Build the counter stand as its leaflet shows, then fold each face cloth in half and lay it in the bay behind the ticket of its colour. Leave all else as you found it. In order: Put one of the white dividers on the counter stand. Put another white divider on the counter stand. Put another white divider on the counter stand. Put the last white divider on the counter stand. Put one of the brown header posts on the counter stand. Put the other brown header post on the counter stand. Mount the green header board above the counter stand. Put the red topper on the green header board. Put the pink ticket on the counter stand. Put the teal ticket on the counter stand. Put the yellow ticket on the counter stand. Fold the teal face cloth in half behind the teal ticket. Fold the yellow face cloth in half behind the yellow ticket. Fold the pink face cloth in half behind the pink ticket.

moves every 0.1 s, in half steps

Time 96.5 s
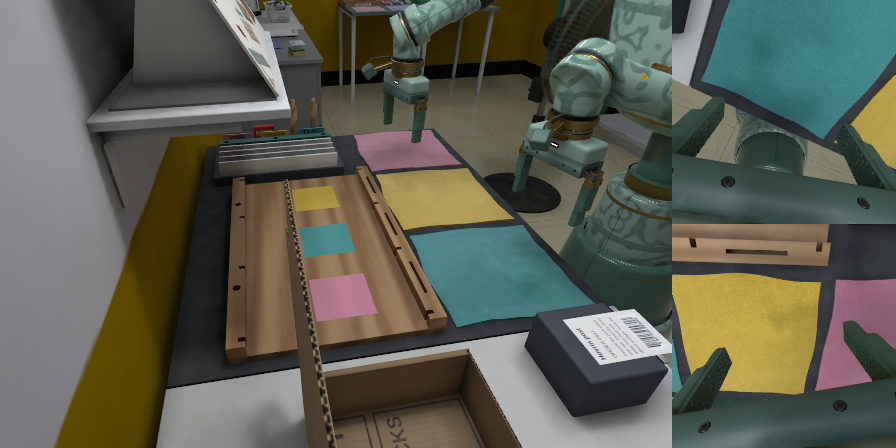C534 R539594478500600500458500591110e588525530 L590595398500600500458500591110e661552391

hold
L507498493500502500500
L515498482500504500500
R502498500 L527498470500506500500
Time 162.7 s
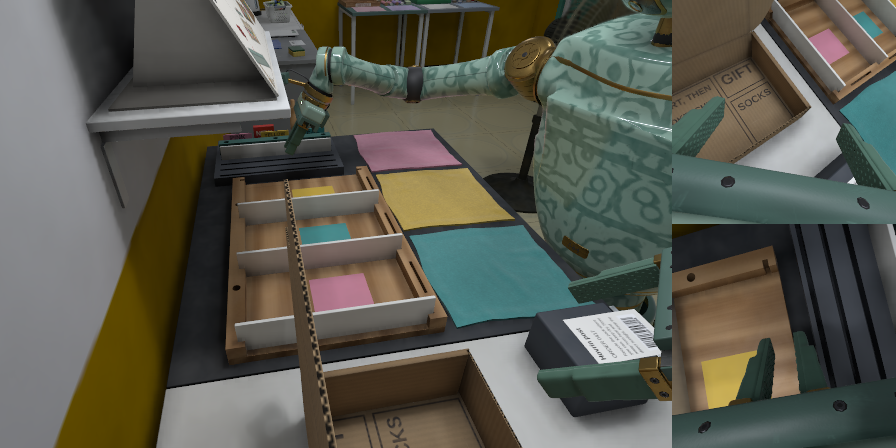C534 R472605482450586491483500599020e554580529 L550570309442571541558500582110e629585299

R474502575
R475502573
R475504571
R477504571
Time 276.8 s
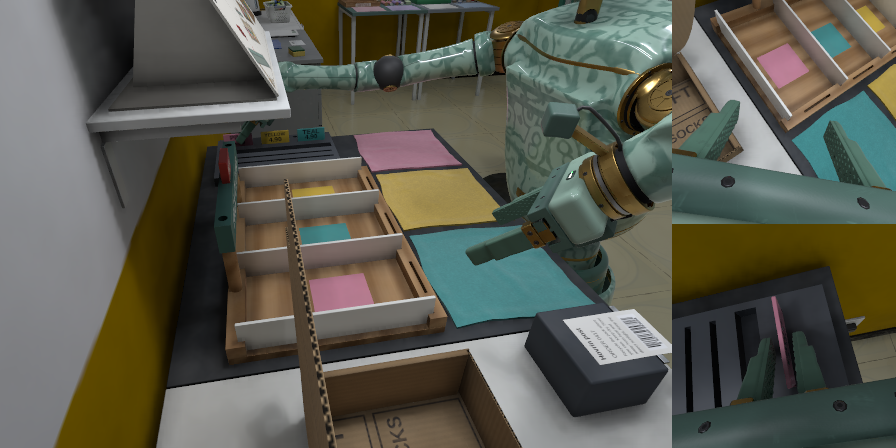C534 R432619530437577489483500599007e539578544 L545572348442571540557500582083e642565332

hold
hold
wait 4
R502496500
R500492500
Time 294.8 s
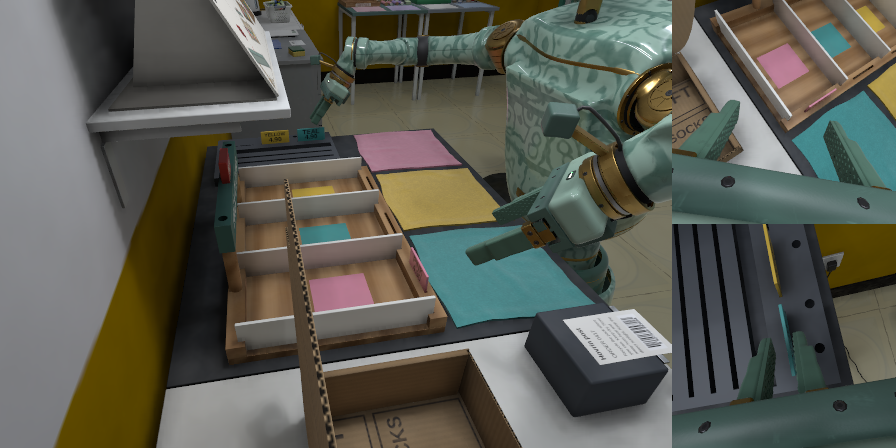C534 R485609539444582490483500599019e570574591 L545572348442571540557500582083e642565332

R496514499
R494522499
R492528499
R492530501500502502500
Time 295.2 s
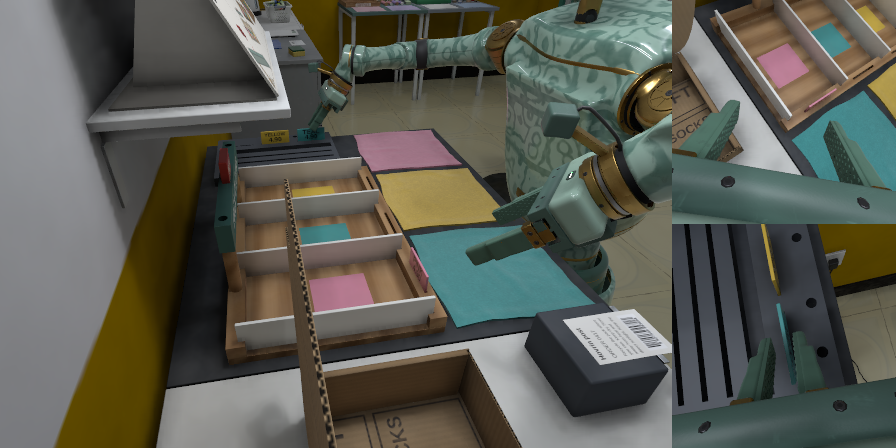C534 R483615538444582490483500599019e569576590 L545572348442571540557500582083e642565332

R492528501
R494522499
R494514499498500500500
R498508500
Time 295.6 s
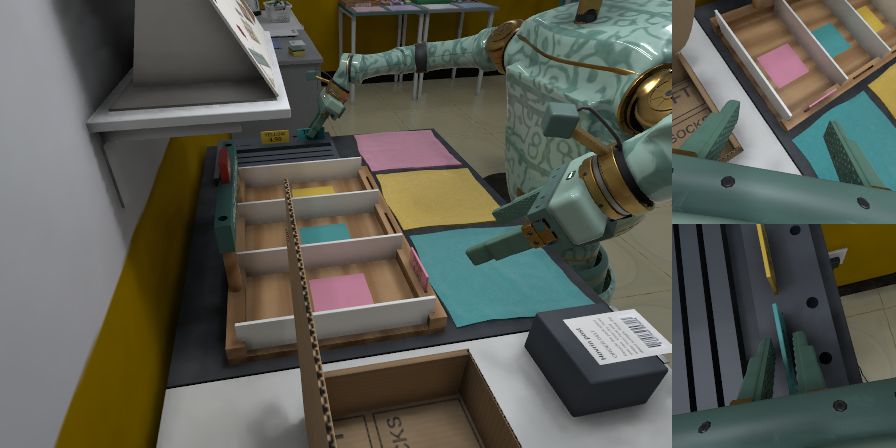C534 R482619538443582490484501599019e569578589 L545572348442571540557500582083e642565332

hold
hold
R500498500500500500481
hold
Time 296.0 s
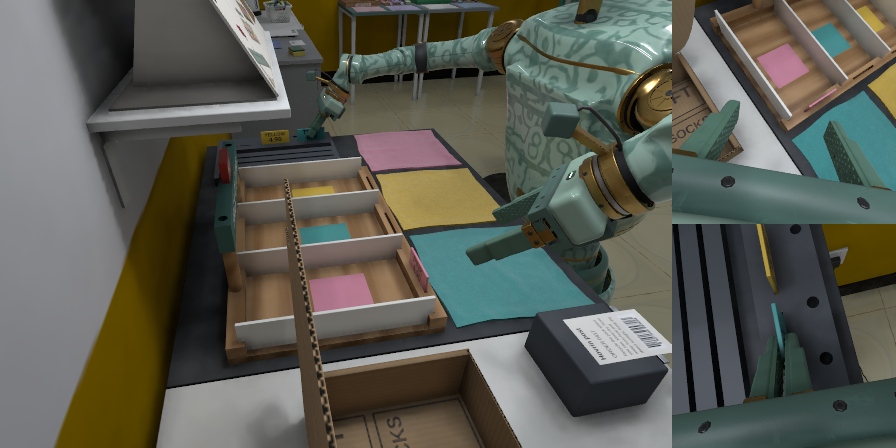C534 R482619538443582490484500599003e569578589 L545572348442571540557500582083e642565332

hold
R502498500
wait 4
R500496500
R500492500
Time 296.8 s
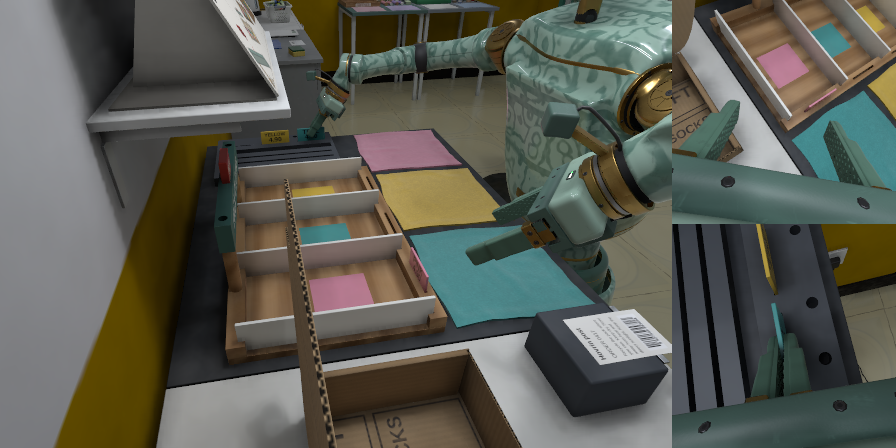C534 R482619538443582490484500599003e569578589 L545572348442571540557500582083e642565332

R500488500
R502486500
R502482500
R502478500
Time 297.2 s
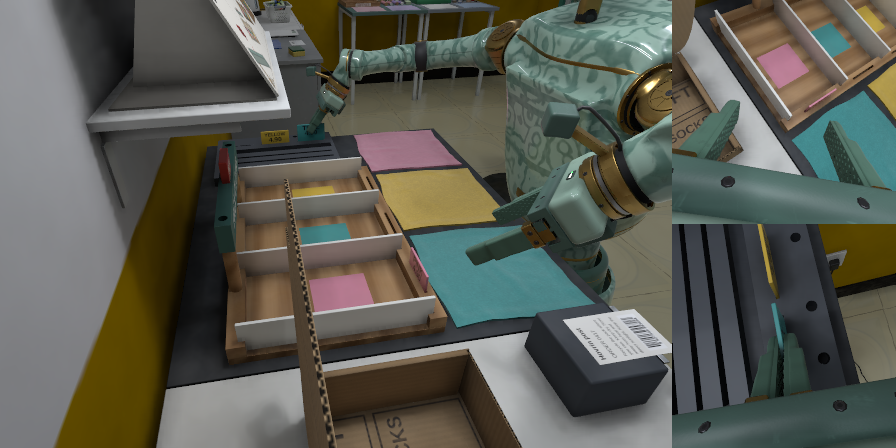C534 R482616538443582490484501599003e569577590 L545572348442571540557500582083e642565332

R500476500
R500474500
R500468500
R502462500
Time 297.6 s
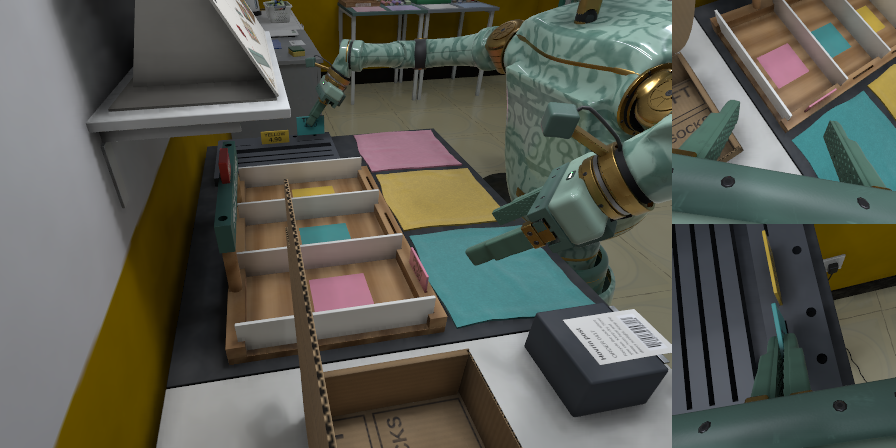C534 R482609538443582490484501599003e568575590 L545572348442571540557500582083e642565332

R502460500
R500462500
R503474496500496500500
R507486491502490500500
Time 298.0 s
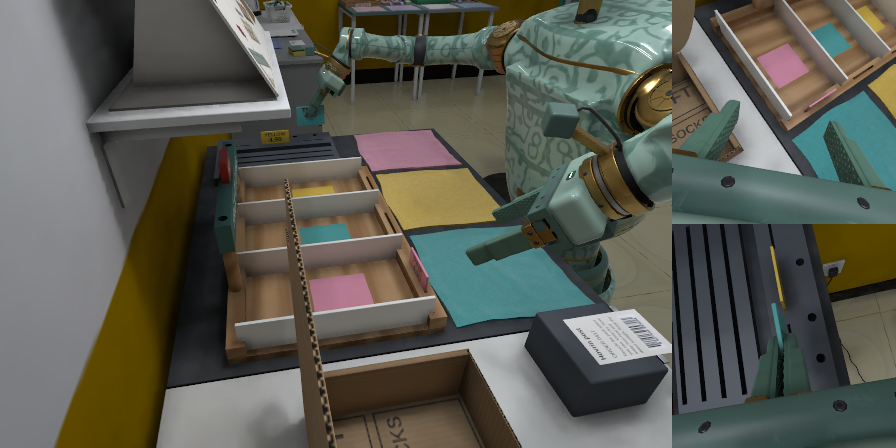C534 R482603538444582489481500598003e567573589 L545572348442571540557500582083e642565332

R512490486500484500500
R515490480500480500500
R518490474500476500500
R518488472500474500500
